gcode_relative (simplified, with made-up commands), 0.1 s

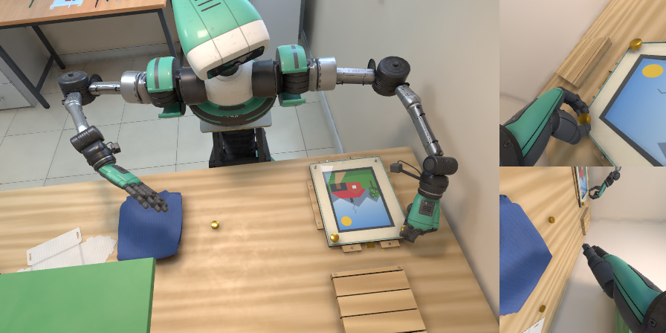R 497 -293 190, 76 -12 -64, 17 99 1, 30, tips 55 104 74, 27 144 97, 5 153 102, -18 145 97, -40 123 85. L 553 491 35, 0 1 -100, -92 39 0, 16, tips 14 -32 123, 24 -62 125, 7 -63 124, -10 -42 56, -22 -42 51. Base. Camera 888 55 922, -57 -1 -82, 7 100 -6

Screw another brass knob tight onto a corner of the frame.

T1 G91 G1 X0.0 Y0.0 Z0.0 A0.0 B0.0 C0.0 S30.0
T2 G91 G1 X0.0 Y0.0 Z0.0 A0.0 B0.0 C0.0 S0.5
